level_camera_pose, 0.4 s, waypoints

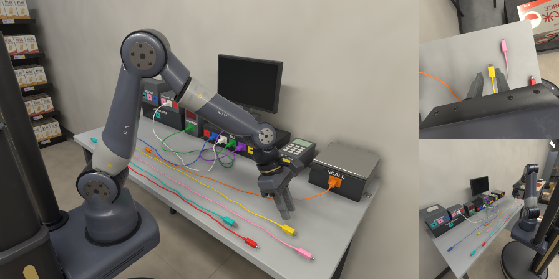R 213 482 549, 38 89 -26, -58 0 -82, 29. Base. Camera 551, 0 44 90, 100 0 0
R553620387538589474442500418029 B500500500

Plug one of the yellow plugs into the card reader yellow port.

R553624388535589470435500424029
